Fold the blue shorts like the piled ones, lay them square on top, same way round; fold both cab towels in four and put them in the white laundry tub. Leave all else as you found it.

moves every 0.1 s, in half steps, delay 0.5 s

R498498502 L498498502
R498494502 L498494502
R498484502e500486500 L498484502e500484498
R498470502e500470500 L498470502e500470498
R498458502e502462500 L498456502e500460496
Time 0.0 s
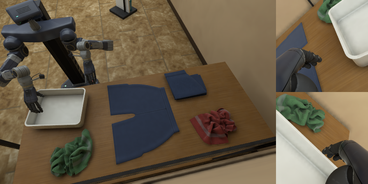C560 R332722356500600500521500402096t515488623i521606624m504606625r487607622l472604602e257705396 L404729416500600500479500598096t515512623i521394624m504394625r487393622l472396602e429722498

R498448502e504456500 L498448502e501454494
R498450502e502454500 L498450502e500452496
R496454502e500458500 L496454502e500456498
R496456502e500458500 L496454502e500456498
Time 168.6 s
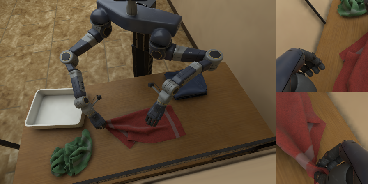C560 R434751331500600501572500431000t518544623i522559627m504552625r487547622l472549610e385677415 L518708327500600500562500578057t515489625i521417626m504417625r487416622l472415609e600654391

hold
L487516493500512500500i500501500m500501500r500501500
L473532482500524500500
L468536477500528500500
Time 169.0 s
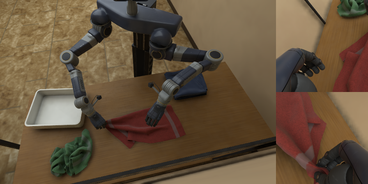C560 R434751331500600501573500431000t518544623i522559627m504552625r487547622l472549610e385677415 L518708327500600500562500578057t515489625i521417626m504417625r487416622l472415609e600654391

L468536479500528500500
L470536479498528500500
L472536480498528500500
L470534479500528500500e473528460
L470534479500528500500e469528459
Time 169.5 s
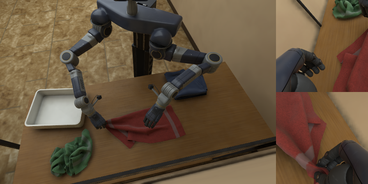C560 R434751331500600501573500431000t518544623i522559627m504552625r487547622l472549610e385677415 L515712325500600500569500572057t515489625i521417626m504417625r487417622l472415609e598657387

L470536479498528502500e469530463
L470536479498528502500
L470536479500528500500
L470536479500528500500
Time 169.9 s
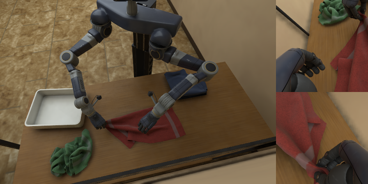C560 R434751331500600501573500431000t518544623i522559627m504552625r487547622l472549610e385677415 L508721320501600500583499555056t515489625i521418626m504418625r487417622l472415609e594665378

L470536479498528500500
L470534479498528500500
L469532483500530500500
L471530490500532500500
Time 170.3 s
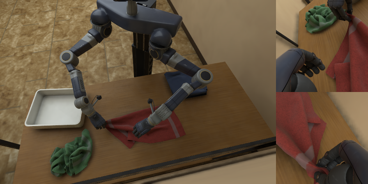C560 R434751331500600501573500431000t518544623i522559627m504552625r487547622l472549610e385677415 L502729314500600500594500535056t515489625i521418626m504418625r487417622l472415609e587671370

L471528491498532500500e449512468
L471528491498532500500e445508467
L471528491498532500500
L470530493500532500500
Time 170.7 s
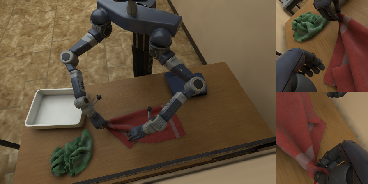C560 R434751331500600501573500431000t518544623i522559627m504552625r487547622l472549610e385677415 L495738309500600500599500514056t515489625i521418626m504418625r487417622l472415609e577678362

L470530493500532500500
L471528491498532500500
L469528491498532500500
L471526491500528500500
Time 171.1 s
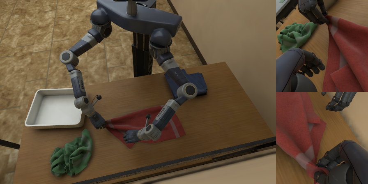C560 R434751331500600501573500431000t518544623i522559627m504552625r487547622l472549610e385676415 L488745306500600500599500489056t515489625i521418626m504418625r487417622l472415609e566682355

L482516496500518500500
hold
hold
hold
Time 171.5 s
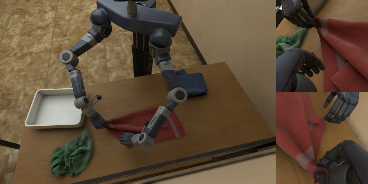C560 R434751331500600501573500431000t518544623i522559627m504552625r487547622l472549610e385676415 L482752304500600500593500464056t515489625i521418626m504418625r487417622l472415609e551684350

hold
hold
R500500500 L498510500
R502500498 L496524498
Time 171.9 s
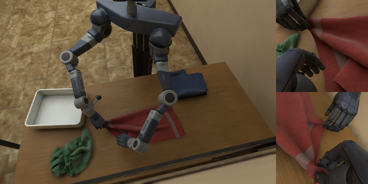C560 R434751331500600501573500431000t518544623i522559627m504552625r487547622l472549610e385676415 L477756302500600500587500451056t515489625i521418626m504418625r487417622l472415609e540685347

R504500496 L494528498
R502500496 L494524498
R502498496 L498518500
R502498496 L500510502
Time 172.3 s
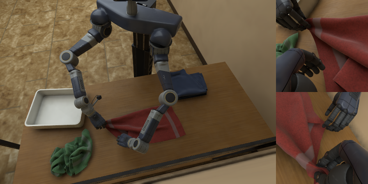C560 R434751331500600501573500431000t518544623i522559627m504552625r487547622l472549610e385676415 L478756302500600500587500451056t515489625i521418626m504418625r487417622l472415609e540685347

R502498496 L500506504
R502500496 L500506504
R504500496 L500506504
R504500496 L500506502
